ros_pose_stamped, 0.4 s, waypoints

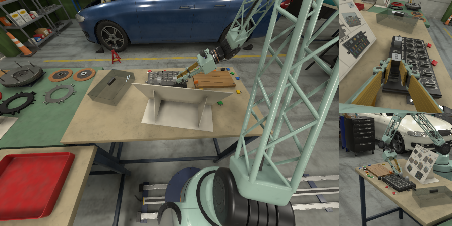R 710 108 75, 0 81 -59, 100 0 1, 27. Camera 52 206 583, 58 -3 -82, -4 -100 0
pose: {position: {x: 0.7096, y: 0.1081, z: 0.0750}, orientation: {x: -0.628, y: -0.632, z: -0.322, w: 0.320}}
gripper: {position: 0.0268}

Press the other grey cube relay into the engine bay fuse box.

pose: {position: {x: 0.7098, y: 0.1112, z: 0.0647}, orientation: {x: -0.633, y: -0.637, z: -0.312, w: 0.311}}
gripper: {position: 0.0174}
